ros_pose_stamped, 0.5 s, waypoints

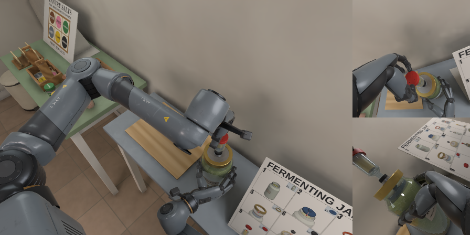R 542 63 909, 81 58 -8, 59 -81 1, 96, tips 17 -12 122, 29 108 123, 6 106 125, -18 105 121. L 552 72 1076, -9 -5 -99, -90 -43 10, 22, tips 15 -20 108, 26 -72 109, 6 -45 63, -14 -43 56. Base. Camera 244 -160 1630, 36 52 -77, 78 -62 -6
right_pose: {position: {x: 0.5424, y: 0.0625, z: 0.9087}, orientation: {x: -0.699, y: -0.230, z: -0.645, w: 0.206}}
right_gripper: {position: 0.0960}
right_thumb: {thumb_x: 0.0168, thumb_y: -0.0121, thumb_z: 0.1217}
right_index: {index_x: 0.0293, index_y: 0.1078, index_z: 0.1227}
right_middle: {middle_x: 0.0056, middle_y: 0.1063, middle_z: 0.1247}
right_ring: {ring_x: -0.0178, ring_y: 0.1053, ring_z: 0.1210}
left_pose: {position: {x: 0.5525, y: 0.0719, z: 1.0761}, orientation: {x: 0.844, y: -0.534, z: -0.027, w: 0.044}}
left_gripper: {position: 0.0219}
left_thumb: {thumb_x: 0.0155, thumb_y: -0.0201, thumb_z: 0.1077}
left_index: {index_x: 0.0263, index_y: -0.0720, index_z: 0.1088}
left_middle: {middle_x: 0.0056, middle_y: -0.0450, middle_z: 0.0635}
left_ring: {ring_x: -0.0136, ring_y: -0.0433, ring_z: 0.0561}
base: {forward: 0.0000, left: 0.0000, turn_left: 0.000}

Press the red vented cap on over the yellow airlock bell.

right_pose: {position: {x: 0.5427, y: 0.0624, z: 0.9085}, orientation: {x: -0.699, y: -0.230, z: -0.645, w: 0.206}}
right_gripper: {position: 0.0882}
right_thumb: {thumb_x: 0.0148, thumb_y: 0.0168, thumb_z: 0.1237}
right_index: {index_x: 0.0341, index_y: 0.0886, index_z: 0.1278}
right_middle: {middle_x: 0.0076, middle_y: 0.0862, middle_z: 0.1257}
right_ring: {ring_x: -0.0248, ring_y: 0.0944, ring_z: 0.1231}
left_pose: {position: {x: 0.5526, y: 0.0721, z: 1.0732}, orientation: {x: 0.844, y: -0.534, z: -0.027, w: 0.044}}
left_gripper: {position: 0.0071}
left_thumb: {thumb_x: 0.0175, thumb_y: -0.0292, thumb_z: 0.1053}
left_index: {index_x: 0.0253, index_y: -0.0627, index_z: 0.1054}
left_middle: {middle_x: 0.0056, middle_y: -0.0450, middle_z: 0.0634}
left_ring: {ring_x: -0.0135, ring_y: -0.0428, ring_z: 0.0565}
